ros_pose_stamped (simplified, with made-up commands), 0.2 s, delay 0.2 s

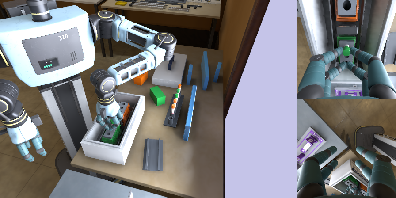R 362 -201 189, 0 0 -100, -100 6 0, 41, tips 19 -29 131, 19 29 131, -19 29 131, -19 -29 131. L 349 68 109, 0 -1 -100, 77 64 0, 10, tips 19 13 131, 19 -14 130, -19 -6 128, -19 6 128. Base. Camera 878 -134 735, -60 45 -66, 60 80 0
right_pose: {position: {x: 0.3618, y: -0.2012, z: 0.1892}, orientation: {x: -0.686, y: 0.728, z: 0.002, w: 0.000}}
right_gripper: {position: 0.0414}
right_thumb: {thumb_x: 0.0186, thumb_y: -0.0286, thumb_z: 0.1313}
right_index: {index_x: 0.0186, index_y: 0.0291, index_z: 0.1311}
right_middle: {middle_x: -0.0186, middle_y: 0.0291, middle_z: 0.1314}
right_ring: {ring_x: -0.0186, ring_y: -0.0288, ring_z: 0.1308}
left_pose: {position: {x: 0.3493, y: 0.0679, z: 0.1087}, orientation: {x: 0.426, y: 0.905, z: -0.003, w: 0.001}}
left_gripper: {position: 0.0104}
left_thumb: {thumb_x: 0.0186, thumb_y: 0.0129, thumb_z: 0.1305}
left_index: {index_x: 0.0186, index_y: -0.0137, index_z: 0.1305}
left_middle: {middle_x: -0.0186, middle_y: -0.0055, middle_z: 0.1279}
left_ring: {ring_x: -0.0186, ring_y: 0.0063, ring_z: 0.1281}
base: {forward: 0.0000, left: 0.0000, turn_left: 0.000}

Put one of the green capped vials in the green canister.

right_pose: {position: {x: 0.3620, y: -0.2014, z: 0.1891}, orientation: {x: -0.686, y: 0.728, z: 0.002, w: 0.000}}
right_index: {index_x: 0.0186, index_y: 0.0291, index_z: 0.1312}
right_middle: {middle_x: -0.0186, middle_y: 0.0290, middle_z: 0.1314}
right_ring: {ring_x: -0.0186, ring_y: -0.0287, ring_z: 0.1309}
left_pose: {position: {x: 0.3495, y: 0.0680, z: 0.1085}, orientation: {x: 0.426, y: 0.905, z: -0.003, w: 0.001}}
left_gripper: {position: 0.0236}
left_thumb: {thumb_x: 0.0186, thumb_y: 0.0215, thumb_z: 0.1308}
left_index: {index_x: 0.0186, index_y: -0.0222, index_z: 0.1306}
left_middle: {middle_x: -0.0186, middle_y: -0.0149, middle_z: 0.1292}
left_ring: {ring_x: -0.0186, ring_y: 0.0154, ring_z: 0.1293}
base: {forward: 0.0000, left: -0.0001, turn_left: 0.000}
